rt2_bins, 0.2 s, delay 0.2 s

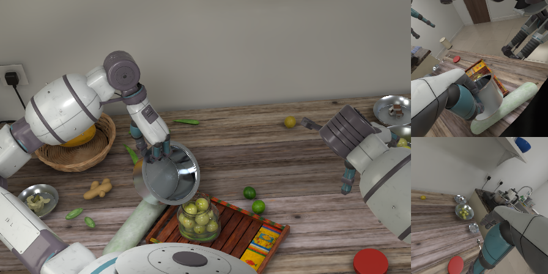R 711 10 362, 0 0 -100, 100 0 0, 119, tips 21 -14 152, 30 130 154, 6 130 155. L 481 528 251, -6 27 -96, -17 95 28, 0, tips 22 -53 152, 30 -72 154, 7 -74 154. Camera -201 -544 1543, 45 54 -71, 70 -71 -10

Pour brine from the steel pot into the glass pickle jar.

0 128 128 128 128 128 128 0 128 128 128 128 128 128 128 128 128 128 127 128 129 129 128 255 128 129 128 128 129 127 128 128 128
